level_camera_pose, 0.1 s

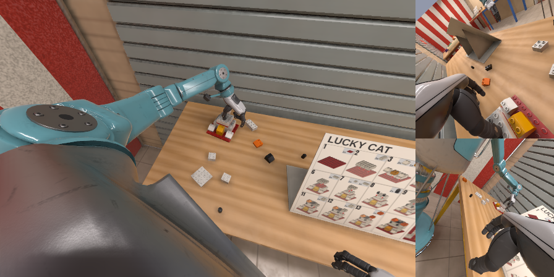R 355 509 -44, -10 98 15, -57 -18 81, 60, tips 15 10 125, 21 84 126, 4 85 125. L 119 507 497, -2 100 3, -88 -3 48, 50, tips 13 -1 124, 15 -89 126, 6 -44 74. Base. Head 45 52. Camera 588, 0 79 62, 100 0 0
R589627239490598515443482581060t500500500i500500500m500500500 L530627374498600503412497548050t500500500i500500500m500500500 B500500500 E500500

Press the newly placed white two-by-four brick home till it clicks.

R589627240490598514443483581060 L529631374500600500412500548035t504492501
